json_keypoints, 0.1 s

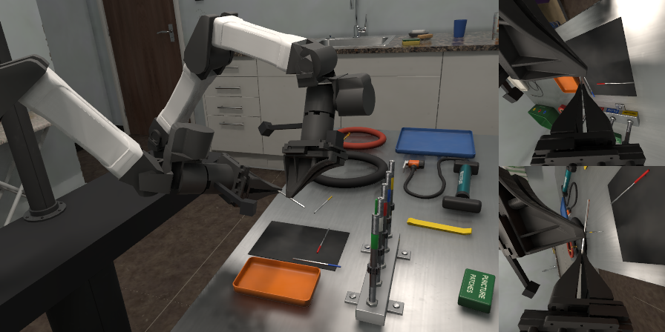R 451 166 98, 42 84 -34, -25 -25 -93, 2. L 483 161 102, 5 -52 -85, 24 84 -50, 2. Camera 773 -459 449, -47 79 -39, 87 48 -8
{"right": {"points": [399.8, 65.5, 138.7, 453.3, 169.1, 108.1, 447.7, 163.6, 87.8]}, "left": {"points": [476.6, 223.8, 203.9, 485.8, 170.4, 96.2, 480.6, 152.2, 107.0]}}

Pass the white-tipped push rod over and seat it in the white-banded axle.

{"right": {"points": [399.8, 65.6, 138.8, 453.0, 168.9, 107.4, 447.9, 163.9, 88.7]}, "left": {"points": [476.6, 223.8, 203.9, 487.9, 178.0, 91.8, 478.4, 144.7, 111.5]}}
